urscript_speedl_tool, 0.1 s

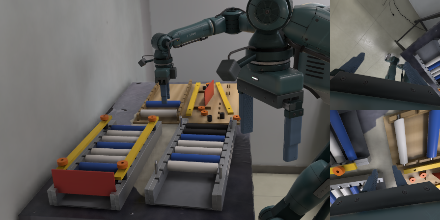R -26 471 1407, 0 100 0, 18 0 98, 41. L 150 280 598, 1 100 0, -37 0 93, 110. Base. Camera 590, -2 35 94, 100 6 0

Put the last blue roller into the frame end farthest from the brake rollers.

speedl(in_tool([0.079, 0.218, 0.008, 0.00, 0.00, 0.00]), a=5) # right
rq_move(159) # right
speedl(in_tool([0.000, 0.000, 0.000, 0.00, 0.00, 0.00]), a=5) # left
rq_move(0) # left
set_base([0.000, 0.000, 0.00])
